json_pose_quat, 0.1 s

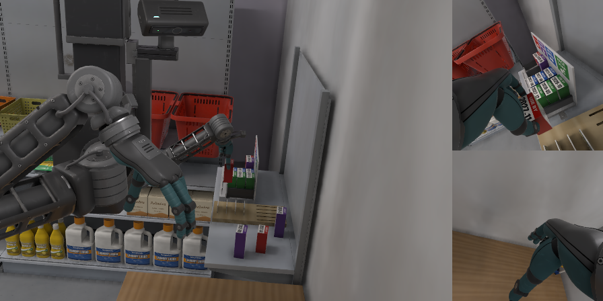R 174 -491 564, 1 0 -100, 87 -49 1, 96, tips 15 -12 123, 21 106 124, 4 106 125, -13 107 122. L 398 538 201, 13 -2 -99, -9 -100 1, 32, tips 15 -14 124, 15 -77 125, 7 -45 63, -10 -43 56. Base. Camera 211 -1143 953, 9 92 -38, 99 -7 7
{"right": {"position": [0.174, -0.491, 0.564], "rotation": [0.003, 0.864, 0.503, 0.003], "gripper": 0.096, "thumb": [0.015, -0.012, 0.123], "index": [0.021, 0.106, 0.124], "middle": [0.004, 0.106, 0.125], "ring": [-0.013, 0.107, 0.122]}, "left": {"position": [0.398, 0.538, 0.201], "rotation": [0.006, 0.997, -0.044, 0.066], "gripper": 0.032, "thumb": [0.015, -0.014, 0.124], "index": [0.015, -0.077, 0.125], "middle": [0.007, -0.045, 0.063], "ring": [-0.010, -0.043, 0.056]}, "base": [0.000, 0.000, 0.000]}

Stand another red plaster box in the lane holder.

{"left": {"position": [0.409, 0.593, 0.213], "rotation": [0.002, 0.997, -0.049, 0.066], "gripper": 0.016, "thumb": [0.015, -0.027, 0.122], "index": [0.016, -0.065, 0.123]}}
